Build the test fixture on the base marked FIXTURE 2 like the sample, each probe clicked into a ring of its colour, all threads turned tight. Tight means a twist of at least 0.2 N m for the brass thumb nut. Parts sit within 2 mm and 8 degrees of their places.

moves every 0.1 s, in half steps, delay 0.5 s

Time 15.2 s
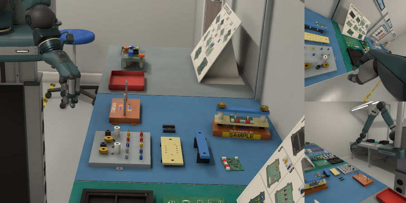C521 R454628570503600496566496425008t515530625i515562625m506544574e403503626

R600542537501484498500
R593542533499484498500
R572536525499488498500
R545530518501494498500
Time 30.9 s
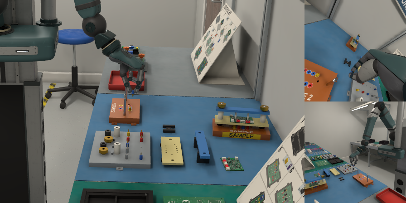C521 R490639636506600498597494478000t515537624i517556625m507545563e423508646

R499552512
R498526506
hold
hold
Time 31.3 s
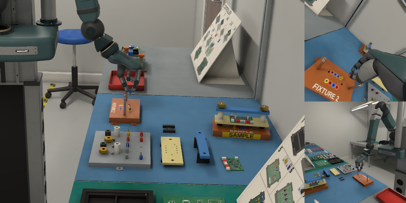C521 R487649654506600499600494494000t515537624i517556625m507545563e429512654

R500500500
hold
R500502500
R501504498
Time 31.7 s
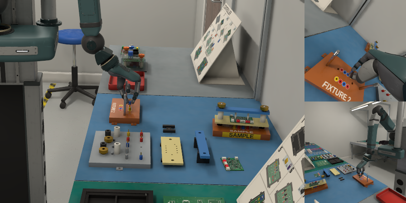C521 R487658657506600500600494495000t515537624i517556625m507545563e438521655

R501506498
R500508500
R500510500
R500510500
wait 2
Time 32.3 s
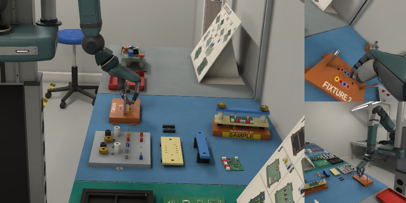C521 R487659657506600500600494495000t515537624i517556625m507545563e439522655

hold
R498504499t503514495i502485494
Rt503515495i502484494
R498506499
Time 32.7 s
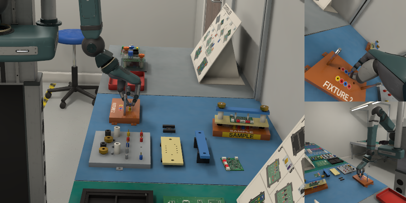C521 R487661657506600500600494495000t516537623i517556625m507545563e440523655

R498508499
hold
R498506499
hold
hold
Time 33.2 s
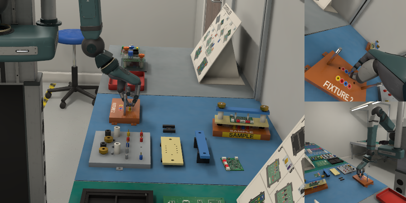C521 R487661657506600500600494495000t516537623i517555625m507545563e440523655

R498502499t501507498i501492497
R498500499t499500500i500499500
Rt500498500i500502500
R498500499t500496500i499504500
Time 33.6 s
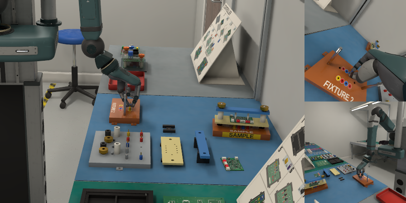C521 R487661657506600500600494495000t516538623i516556625m507545563e440524655

R498494499t500494500i499507499m500500502
R498484499t500494500i499507499m500499505
R492478500t500497500i500504500m500499504
R485476502m500499507
R483480502t499500501
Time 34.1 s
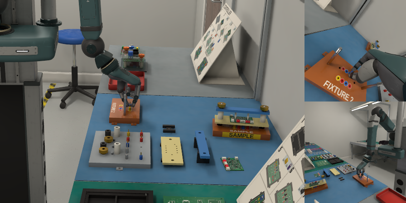C521 R487661657506600500600494495001t516535624i516557626m507545563e440523655

R483488502i500499500m499500505
R489494501
R496498501m500500502
hold
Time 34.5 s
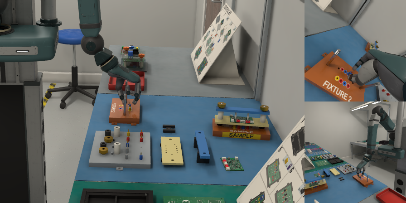C521 R486658657506600500600494495009t516530624i515564625m507544567e437519655

hold
R498504499
R497506497499500498500
R499506498
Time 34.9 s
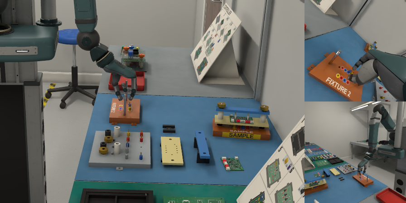C521 R483655657506600500600494495008t515530625i516564625m506543573e435518655

R498506499500500500500
R502504501
hold
hold
hold
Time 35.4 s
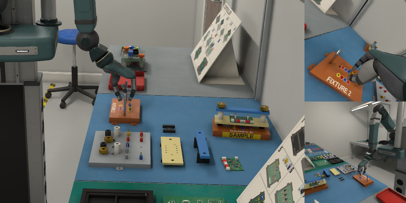C521 R483656657507600500600493495008t515530625i516563625m507543574e436519655

R502504501i499501501
Ri499502501
R500508500
R500512500
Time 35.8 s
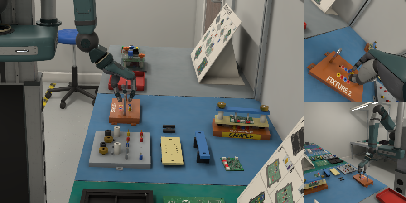C521 R483657657507600500600493495008t515530625i516562625m507543574e436519655

R498516499
R498518501
R498518501
Ri499503500
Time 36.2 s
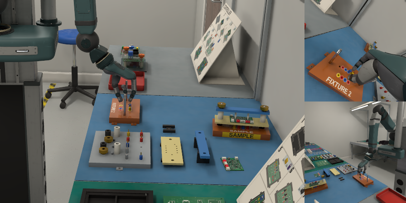C521 R483657657507600500600493495008t515530625i515562626m507543574e437519655

hold
hold
R498502499i499503501
R496490499
